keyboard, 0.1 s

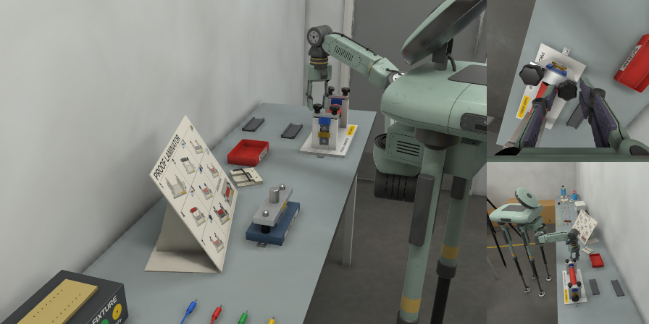R 258 548 1738, 0 100 0, -99 0 -10, 41. Base. Camera 735, -1 41 91, 100 3 0

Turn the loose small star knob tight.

> q11
